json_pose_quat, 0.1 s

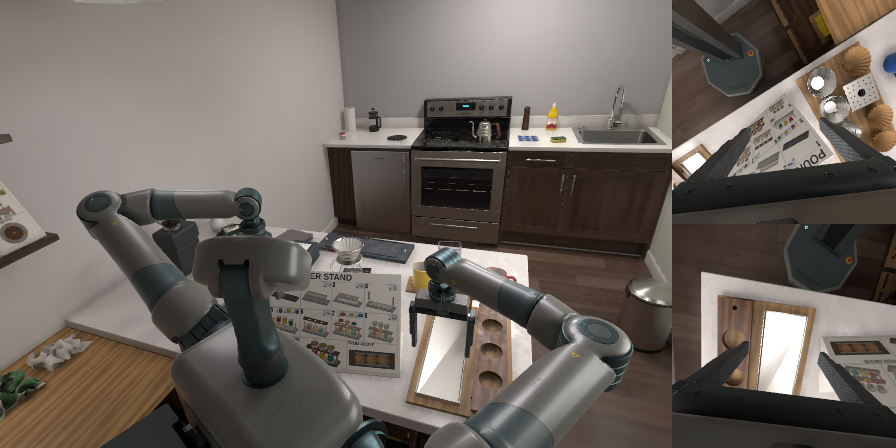R 565 15 142, 0 0 -100, -40 92 0, 128. L 326 450 287, 0 0 -100, 0 100 0, 128. Base. Camera -128 -391 923, 60 67 -45, 71 -70 -10
{"right": {"position": [0.565, 0.015, 0.142], "rotation": [0.001, 0.205, -0.979, 0.000], "gripper": 0.128}, "left": {"position": [0.326, 0.450, 0.287], "rotation": [0.001, 0.000, -1.000, 0.001], "gripper": 0.128}, "base": [0.000, 0.000, 0.000]}

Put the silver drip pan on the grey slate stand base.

{"right": {"position": [0.566, 0.015, 0.126], "rotation": [-0.001, 0.207, -0.978, 0.001]}}
